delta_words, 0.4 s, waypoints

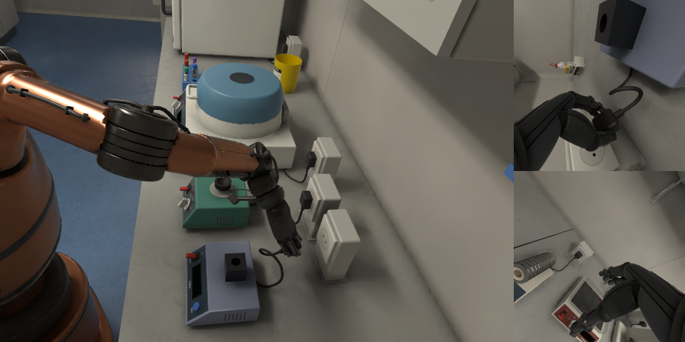R -431 376 83, 0 100 0, 15 0 -99, 81, tips 13 -10 103, 18 89 104, 3 90 105, -11 90 102. L 156 638 519, 52 84 15, -22 -4 97, 30, tips 12 -18 104, 21 -60 105, 5 -61 105, -9 -35 48. Camera 730, 8 64 77, 99 -12 0

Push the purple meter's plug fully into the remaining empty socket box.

R right 0 L right 13 up 7 away 3 tipaway 4 cw 1 tipright 23 close 15t503468487i497518494m499516494r500499499
